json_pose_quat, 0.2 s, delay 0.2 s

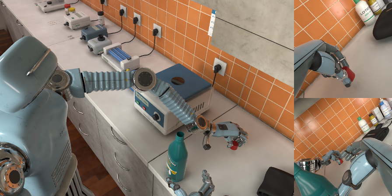R 547 11 180, -30 92 -24, 95 31 0, 108, tips 17 26 127, 25 155 127, 7 155 127, -11 157 123, -27 155 103. L 769 292 56, 19 6 -98, -94 -28 -20, 28, tips 16 -68 126, 26 -113 128, 6 -113 127, -11 -105 123, -28 -108 106. Camera 470 -483 972, -10 75 -66, 99 13 0
{"right": {"position": [0.547, 0.011, 0.180], "rotation": [0.499, -0.462, -0.637, -0.362], "gripper": 0.108, "thumb": [0.017, 0.026, 0.127], "index": [0.025, 0.155, 0.127], "middle": [0.007, 0.155, 0.127], "ring": [-0.011, 0.157, 0.123], "little": [-0.027, 0.155, 0.103]}, "left": {"position": [0.769, 0.292, 0.056], "rotation": [0.083, -0.799, 0.593, -0.060], "gripper": 0.028, "thumb": [0.016, -0.068, 0.126], "index": [0.026, -0.113, 0.128], "middle": [0.006, -0.113, 0.127], "ring": [-0.011, -0.105, 0.123], "little": [-0.028, -0.108, 0.106]}}

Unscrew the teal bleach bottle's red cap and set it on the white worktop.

{"right": {"position": [0.547, 0.011, 0.179], "rotation": [0.500, -0.462, -0.637, -0.362], "thumb": [0.016, 0.022, 0.126], "middle": [0.006, 0.155, 0.127], "ring": [-0.011, 0.156, 0.123], "little": [-0.028, 0.156, 0.102]}, "left": {"position": [0.768, 0.292, 0.025], "rotation": [0.085, -0.793, 0.600, -0.063], "gripper": 0.013, "thumb": [0.017, -0.078, 0.124], "index": [0.024, -0.101, 0.126], "middle": [0.006, -0.106, 0.124]}}
